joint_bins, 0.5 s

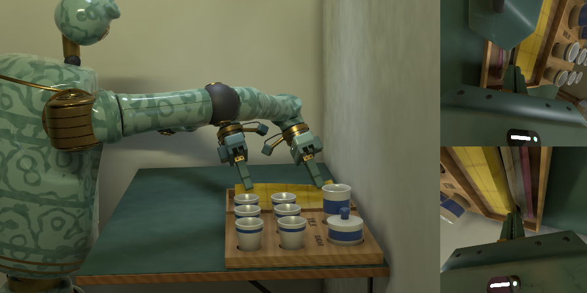R joints 109 -4 -114 41 -138 113 20, 692 -134 50, 19 -55 -82, 25 83 -50, 2. L joints 85 15 -73 97 96 -83 87, 525 -84 52, 12 -53 -84, -26 -83 49, 2. Torso joints 192. Base. Camera 56 -1489 467, 27 94 -21, 96 -28 -4

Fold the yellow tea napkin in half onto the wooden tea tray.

125 120 127 112 130 128 119 4 126 130 129 127 130 129 122 2 128 128 128 128
